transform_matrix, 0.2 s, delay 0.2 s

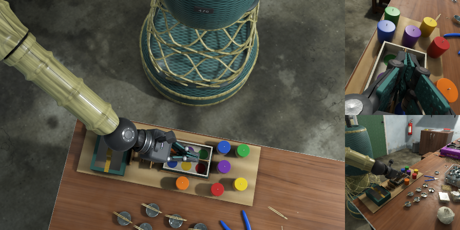R 646 25 56, 3 80 -60, 100 -3 0, 1. Camera 823 3 1236, -24 -4 -97, -16 99 0
matrix: 0.021 0.999 0.028 0.646 0.604 -0.035 0.796 0.025 0.796 0.000 -0.605 0.056; gripper: 0.001

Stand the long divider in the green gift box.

matrix: 0.021 0.999 0.028 0.645 0.605 -0.035 0.795 0.025 0.796 0.000 -0.605 0.056; gripper: 0.017
